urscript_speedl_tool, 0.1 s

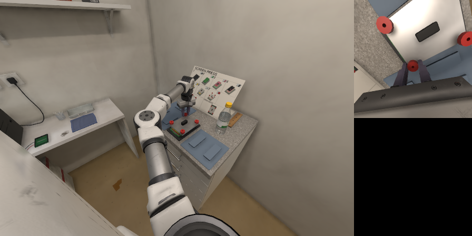R 58 494 636, 0 100 1, -91 0 -42, 26. Base. Camera 556, 0 64 77, 100 0 0

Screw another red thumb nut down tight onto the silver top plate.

speedl(in_tool([0.000, -0.001, 0.000, -0.08, -0.03, 2.09]), a=5)
rq_move(218)
set_base([0.000, 0.000, 0.00])
